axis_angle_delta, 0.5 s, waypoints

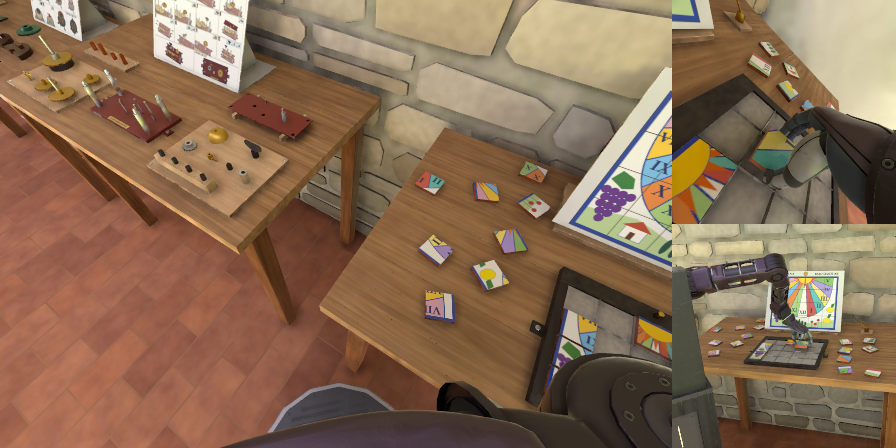R 60 -613 887, 0 0 -100, -70 -72 0, 52, tips 13 8 105, 20 73 105, 4 73 105, -9 35 48, -18 34 43. Base. Camera 119 -18 1431, 55 -10 -83, -19 -98 0

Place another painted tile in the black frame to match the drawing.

position: 0.1 0.0 -1.8; rotation: 0.15 -0.12 -0.98 0.5; gripper: 3.7; thumb: 0.1 1.0 -0.1; index: 0.0 -0.5 0.0; middle: 0.0 -0.4 -0.1; ring: 0.0 -0.1 0.0; little: 0.0 0.0 0.0
base: 0.0 0.0 0.0
